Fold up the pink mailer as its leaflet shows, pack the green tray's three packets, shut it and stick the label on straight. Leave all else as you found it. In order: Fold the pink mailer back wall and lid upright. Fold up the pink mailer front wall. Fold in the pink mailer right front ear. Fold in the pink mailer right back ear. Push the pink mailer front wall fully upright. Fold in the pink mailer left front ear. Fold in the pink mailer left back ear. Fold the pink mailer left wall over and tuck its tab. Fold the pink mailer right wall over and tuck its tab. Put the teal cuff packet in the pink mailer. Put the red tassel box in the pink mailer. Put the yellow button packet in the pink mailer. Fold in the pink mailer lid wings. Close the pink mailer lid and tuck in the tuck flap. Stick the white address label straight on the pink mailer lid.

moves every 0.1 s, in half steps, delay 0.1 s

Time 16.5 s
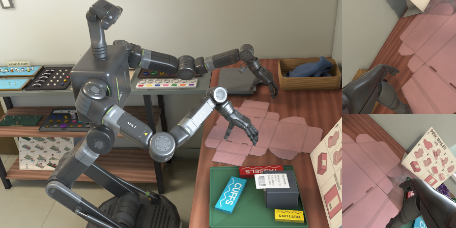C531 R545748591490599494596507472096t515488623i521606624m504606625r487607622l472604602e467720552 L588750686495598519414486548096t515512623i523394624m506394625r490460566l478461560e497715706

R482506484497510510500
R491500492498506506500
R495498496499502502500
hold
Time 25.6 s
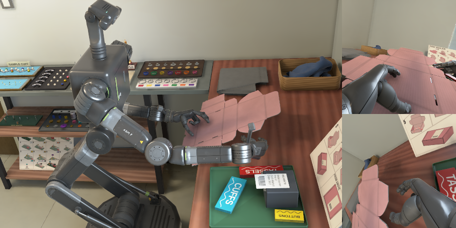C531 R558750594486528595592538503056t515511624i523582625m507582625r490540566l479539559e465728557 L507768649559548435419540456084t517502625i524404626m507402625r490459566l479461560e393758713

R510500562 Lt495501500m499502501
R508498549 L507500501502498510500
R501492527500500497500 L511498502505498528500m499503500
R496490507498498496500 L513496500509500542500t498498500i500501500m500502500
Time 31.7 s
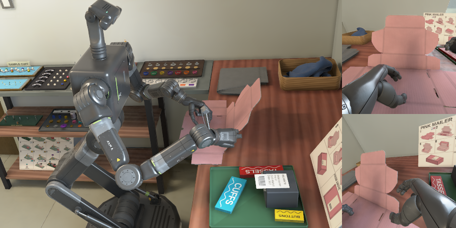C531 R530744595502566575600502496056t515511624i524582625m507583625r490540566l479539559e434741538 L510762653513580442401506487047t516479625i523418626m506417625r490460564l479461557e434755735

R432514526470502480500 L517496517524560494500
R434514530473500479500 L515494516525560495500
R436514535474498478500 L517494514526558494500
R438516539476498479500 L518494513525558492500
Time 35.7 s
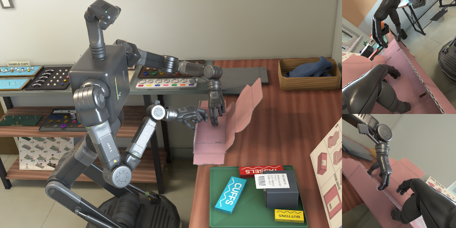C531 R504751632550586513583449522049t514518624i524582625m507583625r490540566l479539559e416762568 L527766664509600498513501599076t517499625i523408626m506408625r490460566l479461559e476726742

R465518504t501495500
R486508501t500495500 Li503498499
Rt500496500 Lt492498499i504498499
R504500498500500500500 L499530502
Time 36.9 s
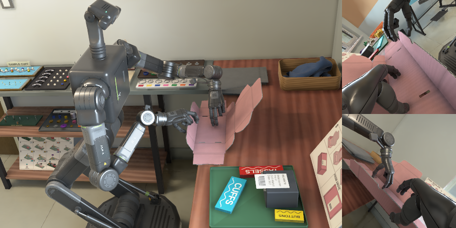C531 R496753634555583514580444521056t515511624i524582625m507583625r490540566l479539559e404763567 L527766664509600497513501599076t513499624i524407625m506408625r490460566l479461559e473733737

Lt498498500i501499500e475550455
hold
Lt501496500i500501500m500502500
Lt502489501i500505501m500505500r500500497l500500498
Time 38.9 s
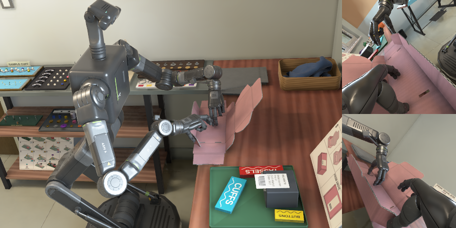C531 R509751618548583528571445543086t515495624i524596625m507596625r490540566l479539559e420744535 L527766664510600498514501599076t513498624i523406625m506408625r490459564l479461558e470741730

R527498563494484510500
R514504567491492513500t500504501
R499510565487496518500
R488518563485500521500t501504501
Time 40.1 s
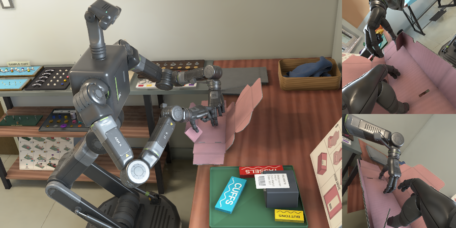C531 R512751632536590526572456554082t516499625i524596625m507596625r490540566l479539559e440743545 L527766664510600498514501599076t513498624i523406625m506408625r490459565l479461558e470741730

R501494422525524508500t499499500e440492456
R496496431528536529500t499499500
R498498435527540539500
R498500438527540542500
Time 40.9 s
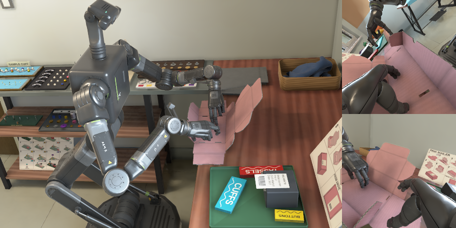C531 R511750605519587546598479500084t515497625i524596625m507596625r490540566l479539559e424741533 L527766664510600498514501599076t513498624i523406625m506408625r490459565l479461558e470741730

R528518455525528551500
R535518462527526552500
R547520467529524552500
R564520478528524550500
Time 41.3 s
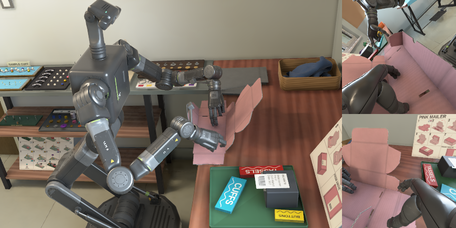C531 R516754597499579561597516481084t515497625i524596625m507596625r490540566l479539559e429739533 L527766664510600498514501599076t513498624i523406625m506408625r490459565l479461558e470741730

R579520494525524548500
R575514520520520538500
R553508546512512523500
R524500558
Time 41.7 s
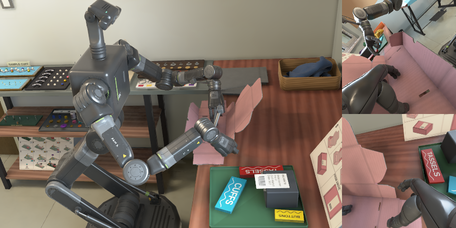C531 R529756598487565575584548473084t515497625i524596625m507596625r490540566l479539559e443738541 L527766664509600498514501599076t513498624i523406625m506408625r490459565l479461558e470741730

R495492551
R472484536500500500500
R452482522
R446480522
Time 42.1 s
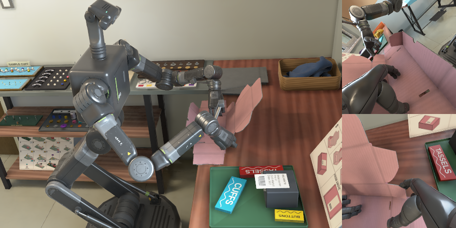C531 R527754607486564575582550473085t515497625i524597625m507596625r490540566l479539559e447739546 L527766664509600498514501599076t513498624i523406625m506408625r490459565l479461558e470741730

R452484535
R466486552500500500500i499498501
R485492564500502500500i500497501e514506523
R505500568500504500500
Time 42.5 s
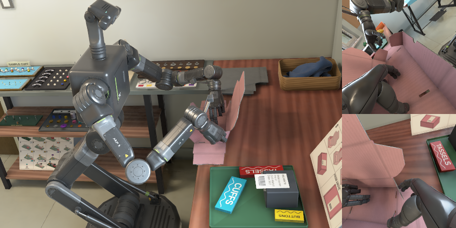C531 R518751614487565575582549472085t515497625i523598625m507597625r490540566l479539559e444741545 L527766664509600498514501599076t513498624i523406625m506408625r490459565l479461558e470741730

R522508564502506501500i501497500
R534518556502508501500
R546526545500510500500
R539526531500508500500
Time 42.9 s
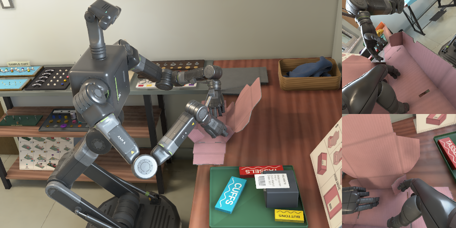C531 R523753626491564576581550468083t515497625i524594626m507597625r490540566l479539559e449742553 L527766664509600498514501599076t513498624i523406625m506408625r490459565l479461558e470741730

R521514515500504500500
R498498496500500500500i500502500
R474480478500494500500
R463474460500490500500
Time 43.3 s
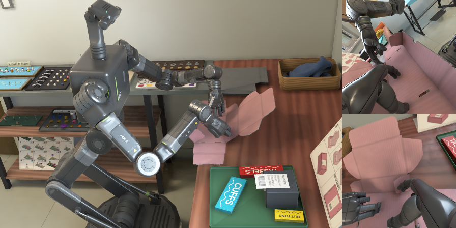C531 R526755628492564576580550466084t515497625i524595626m507596625r490540566l479539559e451743557 L527766664509600498514501599076t513498624i523406625m506408625r490459565l479461558e470741730

R462478449500488500500
R474490441
R489496436500494500500
R500500448
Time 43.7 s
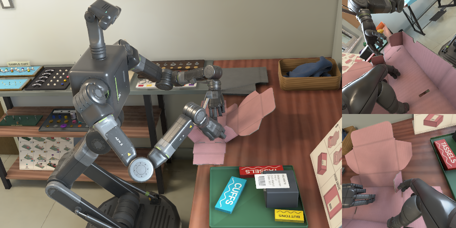C531 R518751618488565575582549471084t515497625i524596626m507596625r490540566l479539559e446742549 L527766664510600498514501599076t513498624i523406625m506408625r490459565l479461558e470741730

R505502473
R504502493500498503500
hold
hold
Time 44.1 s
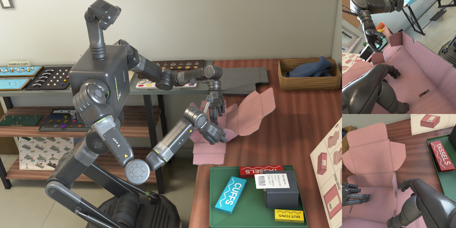C531 R518751612486564575582550473084t515497625i524596626m507596625r490540566l479539559e443741544 L527766664509600498514501599076t513498624i523406625m506408625r490459565l479461558e470741730

hold
hold
R503502503
R506502502
R506502502
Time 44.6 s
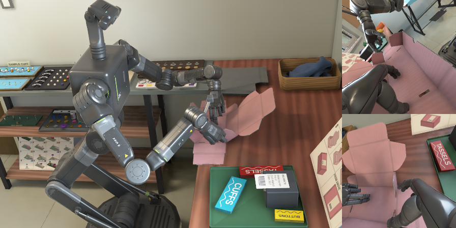C531 R518751612486564575582550473084t515497625i524596626m507596625r490540566l479539559e443740544 L527766664509600498514501599076t513498624i523406625m506408625r490459565l479461558e470741730

hold
hold
R499498502497500497500t500499500i500501500m500501500
R482480506485494484500t500495500i500505500m500505500
R462462510469488471500
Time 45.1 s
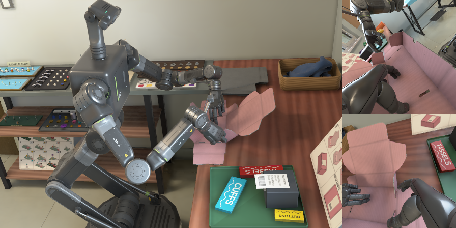C531 R519751612486565575583549472085t515497625i524596626m507597625r490540566l479539559e444740545 L527766664509600498514501599076t513498624i523406625m506408625r490459565l479461558e470741730

R452454516459482465500
R452460525456478468500
R459470539457468476500
R467482551458462488500
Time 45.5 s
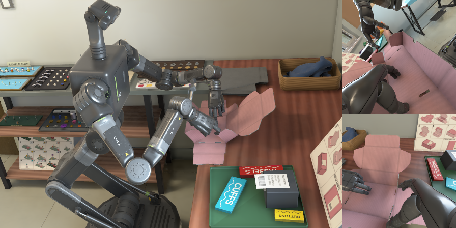C531 R510744615495583555594523473094t515492624i524601626m507601625r490540566l479539559e445737542 L527766664510600498514501599076t513498624i523406625m506408625r490459565l479461558e470741730

R473490562459458496500
R476496564460456497500
R478498565459456499500
R476502564460458500500
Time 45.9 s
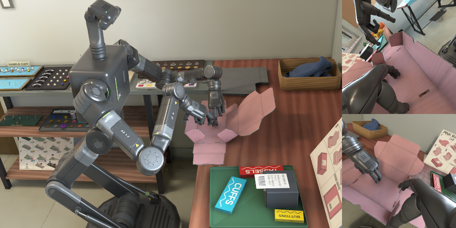C531 R503742625489596526599512496094t515492624i524601626m507601625r490540566l479539559e458731549 L527766664509600498514501599076t513498624i523406625m506408625r490459565l479461558e470741730

R475514566460458500500e557464562
R475530560463460497500e548460552
R480554541474472496500e526474525
R489576519488486495500e500504503
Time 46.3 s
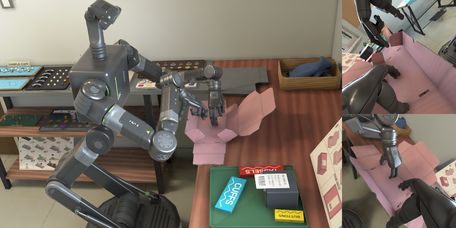C531 R498745636487599495597514521094t515492624i524601626m507601625r490540566l479539559e469724561 L527766664509600498514501599076t513498624i523406625m506408625r490459565l479461558e470741730

R492588506497496495500e479530490
R497584500500500494500e474536491
R515554497502500504500
R536520494504500514500
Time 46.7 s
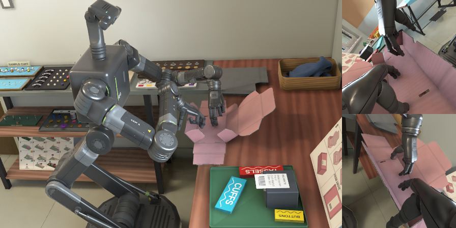C531 R496761639492599488596511526094t515492624i524601626m507601625r490540566l479539559e467727561 L527766664509600498514501599076t513498624i523406625m506408625r490459565l479461558e470741730

R549496492503500518500
R548494494503500518500
R539500494503500515500
R526510494502502513500t499503501
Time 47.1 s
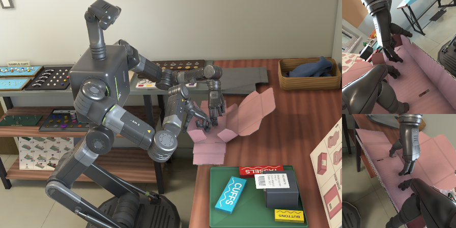C531 R503763638481598490594521527096t515490624i524601626m507601625r490540566l479539559e468726561 L527766664510600498514501599076t513498624i523406625m506408625r490459565l479461558e470741730

R510520495
R498528496500500506500t499504501
R494530495t500504501
Ri500501500m499503501
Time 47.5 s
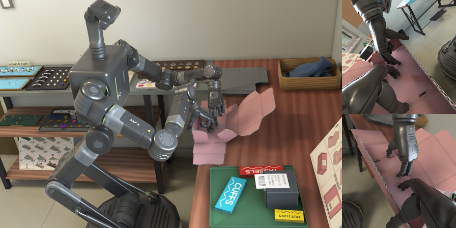C531 R506763638477597492593524527093t515491624i523600626m507599625r490540566l479539559e468726561 L527766664510599498514501599076t513498624i523406625m506408625r490459565l479461558e470741730

Ri500501500m500504501
hold
Ri501502499
Rm500505502 L500514503t503501501
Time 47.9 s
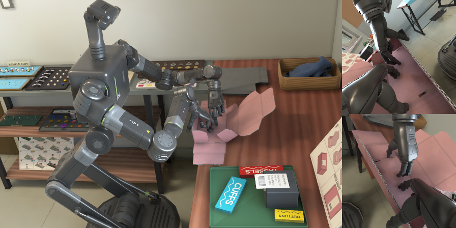C531 R506763638479597493594522528091t515494625i523600626m506599624r490540566l479539559e468726561 L527766664510599498514501599076t512498624i523406625m506408625r490459565l479461558e470741730

Rt499500500 L500488500503498503500t503502501i501500501m500498500r500500501l500500501
Ri501503499m500506501 L499458504499494502500t503505500i501499500m500496500
Rt499500500m500508501 L498428511490486502500t501504500i500497500e497492513
Rm500509501 L490420531480476504500i500498500e478500529
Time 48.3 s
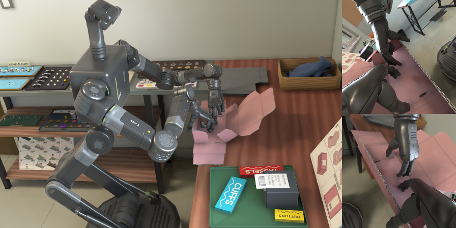C531 R506763638479598493594522528091t515493624i523599626m506597625r490540566l479539559e468726561 L527763664509600498512501599079t515500625i524406625m506406625r490459566l479461559e471741730

Ri501505499m500510501 L483428551469466505500
Rt501500500 L475436566462458504500
Ri501504499m499511501 L470442572459456504500
Ri500499500 L457458568459454502500
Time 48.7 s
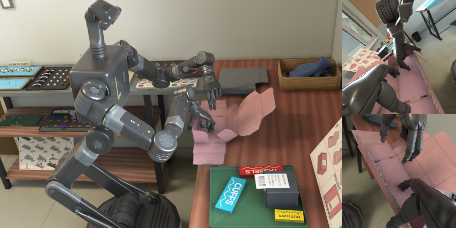C531 R506763638479598493594522527093t515492624i524603625m506598625r490540566l479539559e468726561 L523748673509598481491520598084t515503625i524404625m506404625r490459566l479461559e462742739

Rm500513501 L441482563463454497500e350540524
Rt500501500i500498501 L432504555467452493500e325550495
Rm500514501 L434520540471448488500e317552461
Rm500515500 L456534515478446489500e339548430
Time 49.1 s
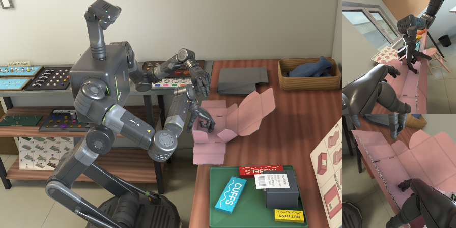C531 R506763638479597492594522527093t515492624i524603625m506598625r490540566l479539559e468726561 L512742685520589460462545581084t515503625i524404625m506404625r490459566l479461559e434749744

L486548485484442491500e372546398
Rm501515500 L522542471491452492500
Rm501515500 L545530475495470496500
Rm501516499 L558514481500494500500
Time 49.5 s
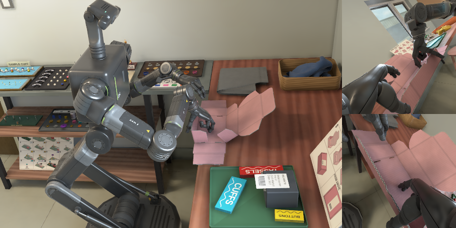C531 R506763638479598492594522527093t515493624i524602626m506599625r490540566l479539559e468726561 L508750685542582460440557556084t515503625i524404625m506404625r490459566l479461559e408758728

Rt499500500 L564508478503514503500
Rm500517499 L557504467505524504500
L546502455505526504500e583498508
Rm500518499 L534502445508522507500
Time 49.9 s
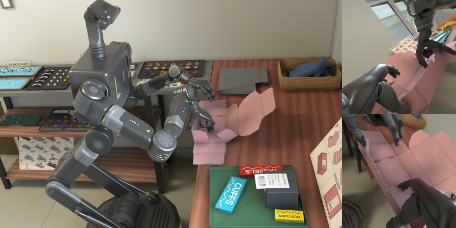C531 R506763638479598492594522527093t515493624i524602626m506599625r490540566l479539559e468726561 L520752680539583460443556559085t516504624i524404625m506404625r490459566l479461559e422759728

Rm501519499 L522504437511518509500t499498500
L508508433515512513500
Rm501520498 L496510434521506518500t499497500
L484514436527502521500
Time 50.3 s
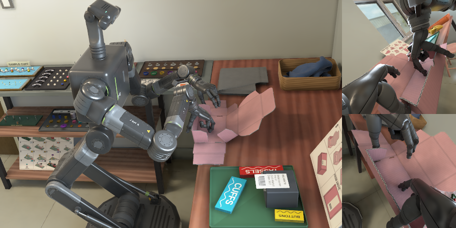C531 R506763638479598492594522527093t515493624i524602626m506599625r490540566l479539559e468726561 L523753668529588462448548571085t514504624i524404625m506404625r490459566l479461559e435759726

L475518444533500523500t501497501e550498469
L476516458527500521500
Rt501500500m501521498 L489508480515498513500t502498501
L508498509494500498500t502499500
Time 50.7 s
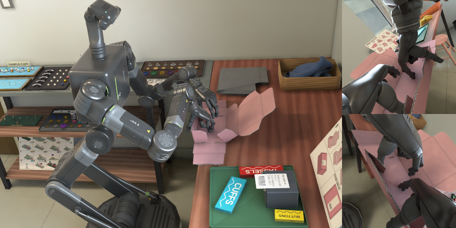C531 R506763638479598492594522527093t515492624i524602626m506599625r490540566l479539559e468726561 L518756658515597480443525578083t513502625i524404625m506404625r490459566l479461559e445758721

Rm500521498 L527486539474500481500t502500500
L535482564461498475500t502501500
Rt499501501 L527482579461494477500t502502500
Rm500521497 L516486580470484495500t501502500e445502521
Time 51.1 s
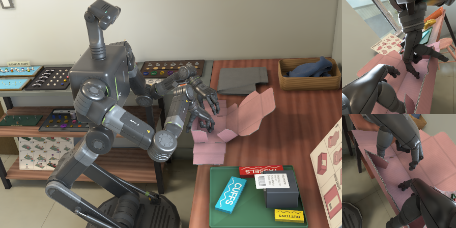C531 R506763638479598492594522527094t516492624i524602626m506600625r490540566l479539559e468726561 L522754663523592468446539574082t515501625i524404625m506404625r490459566l479461559e440758725

L508488573477470520500t499501500
Rm501521497 L506490566482462540500
Rm501521497 L506492563485458548500
Rt499501500 L510494562487460549500
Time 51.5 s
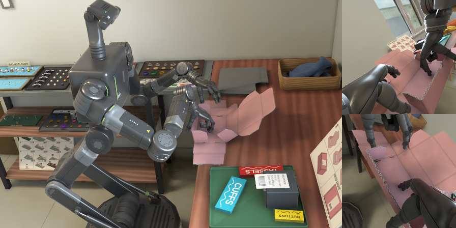C531 R505763638479597492594522527094t515492624i524602626m506600625r490540566l479539559e468726561 L523751676524587456434548558084t516503625i524404625m506404625r490459566l479461559e432758728

L514496557488462551500
Rt499500500 L522504551487466552500
Rm501522497 L530510545487468555500e552486507
L536516538489472556500e560482504
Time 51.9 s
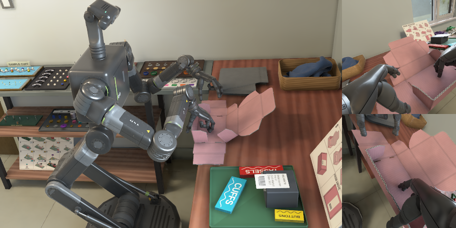C531 R505763638479598492594522527093t515493624i524602626m506600625r490540566l479539559e468726561 L525750690504587451407521530084t515502625i524404625m506404625r490459566l479461559e438756731

L541518532489474556500
L551522523489474556500
Rt500501500 L562524511489474556500
L572524493490476555500
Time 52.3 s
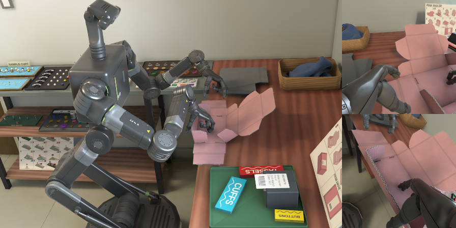C531 R505763638479598492594522527094t515492624i524602626m506600625r490540566l479539559e468726561 L531753696481579442402484511084t515502625i524404625m506404625r490459566l479461559e451752731

L576522473489478549500
L562516453493484536500
L531510437497492519500
Rm501523496 L499498443
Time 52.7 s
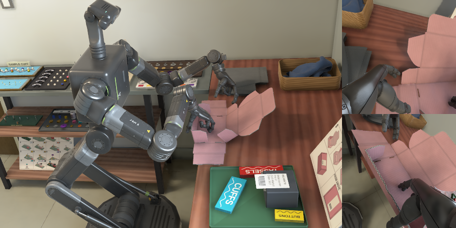C531 R506763638479598492594522527093t515493624i524602626m506600625r490540566l479539559e468726561 L544757692465565433412452499084t515502625i524404625m506404625r490459566l479461559e468745726

L474486462
Ri499499499 L459478483
L447478497e464516524
L444480494e462512536
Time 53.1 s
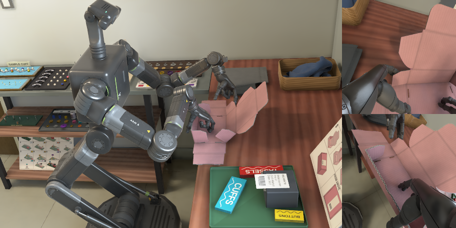C531 R505763638479597492594522527093t515493624i524602626m506600625r490540566l479539559e468726561 L542755684464565433413450498084t515502625i524403625m506404625r490459566l479461559e467747723

L445482481e463506540
L455486461499500502500i500502500e473504525
L470492445499498502500e486506501
Rm501522497 L489502436499496502500i501504501
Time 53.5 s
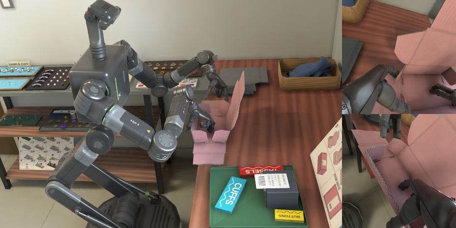C531 R505763638479597492594522527093t515493624i523601625m506600624r490540566l479539559e468726561 L529751680465565432413450497085t515502625i523402625m506404625r490459566l479461559e460749729

Rt501501500i500500501 L506508431499494502500
L521518436500492500500
L531526445500490500500
Rt500501500 L528526461500492500500
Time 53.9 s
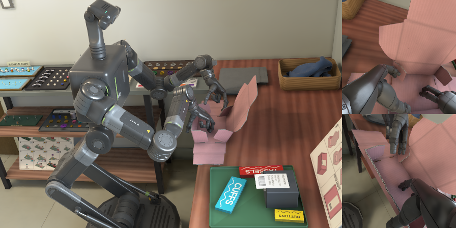C531 R505763638479597492594522527092t516493624i523601626m506600624r490540566l479539559e468726561 L528752668468565431414450494083t515502625i524406626m506404625r490459566l479461559e461751724

Rt500502501 L517516480
Rt500503501i501501500m501521498 Li500499500
Li500498499
hold
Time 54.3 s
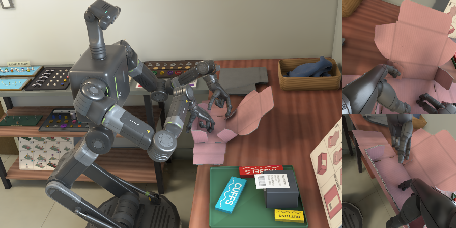C531 R505763638479597492594522527092t516494625i523601626m506601624r490540566l479539559e468726561 L532755662470565430414450491083t515502625i524406626m506404625r490459566l479461559e462751720

Rt499502500
Ri500500499 Li499498500
Rm501520498 L506502500
Ri500501499 L510504501i499498500
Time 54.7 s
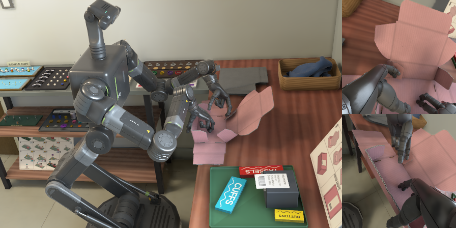C531 R505763638479597492594522527090t516496625i524601626m506600625r490540566l479539559e468726561 L532755662470565430414450491083t515502625i524405625m506404625r490459566l479461559e461751720

L510504501i500498500
hold
Rm500520498
Ri500500501
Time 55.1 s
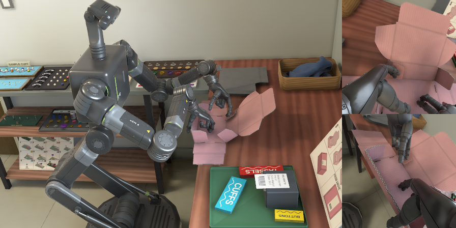C531 R505763638479598492594522527090t515496625i524602625m506600625r490540566l479539559e468726561 L533756663470565430414450491084t515502625i523403626m506404625r490459566l479461559e462751720

hold
hold
hold
Ri499499500 L503500503i501499499
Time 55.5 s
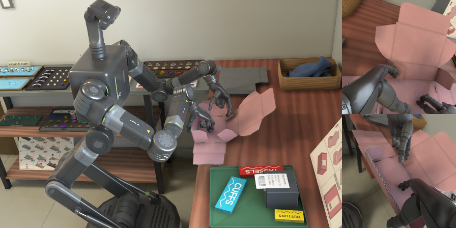C531 R505763638479597492594522527090t515496625i524602626m506600625r490540566l479539559e468726561 L533756663470565430414450491084t515502625i523403626m506404625r490459566l479461559e462751720

L490488518500504500500
Ri500500499 L479478537500508500500
Ri500504498 L477478554499510502500
Ri501506497 L486484562499510502500
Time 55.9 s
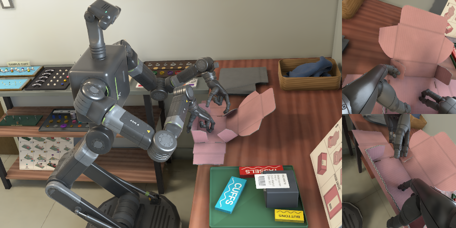C531 R505763638479598492594522527088t515496625i523598627m506600625r490540566l479539559e468726561 L529753668468565431413451494084t515502625i524403625m506404625r490459566l479461559e461751723

Ri501506497 L502494565500508503500i500501501
Ri501508496m501520498 L514500560502506501500
Ri501510495 L516502537
Ri501511494
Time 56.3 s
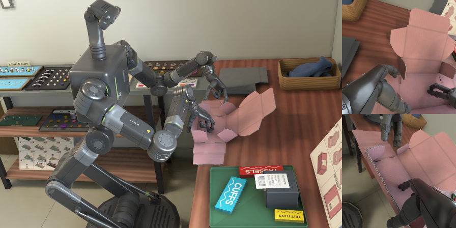C531 R505763638479597492594522527089t515496625i524601626m506600625r490540566l479539559e468726561 L529751680464565432413450498084t515502625i524403626m506404625r490459566l479461559e460748730

Ri501510494
Ri500498500 L504502498
Ri499493503
Ri499492504
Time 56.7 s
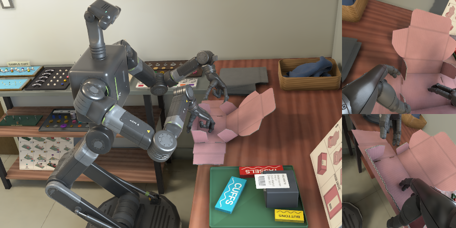C531 R505763638479598492594522527093t515496625i524608622m506600625r490540566l479539559e468726561 L530751681464565432413450498084t515502625i524404626m506404625r490459566l479461559e460748731

hold
R495526493i500498501 Lt500496500i500505500m500506500
R489526491 Lt500491500i500510500m500511500
R487528491 L493502520505504491500t500490500i500511500m500512500
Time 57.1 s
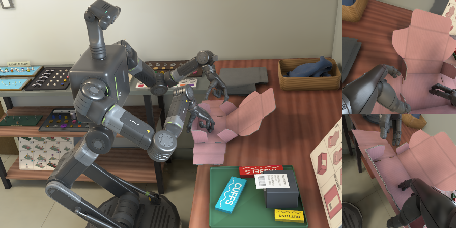C531 R505763638479598492594522527090t515496625i524602625m506601625r490540566l479539559e468726561 L530751681464565433413450498078t515500625i524407626m506407625r490459566l479461559e460748731

L476504559512508474500t500491500i500509500m500505500
R492528493m500516499 L464508582521510457500t500498500i500504500m500504500
L461510580526508446500t500498500i500502500e392514549
Rm500514499 L466510561527502441500t500498500e382520527
